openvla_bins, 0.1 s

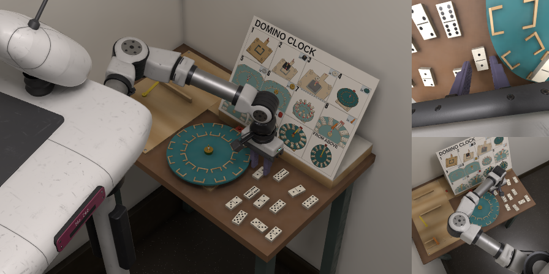R 151 82 1896, 2 71 71, -74 -47 49, 32. Base. Camera 1422, -2 -71 -70

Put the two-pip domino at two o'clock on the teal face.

128 130 130 128 128 128 74 128 128 128
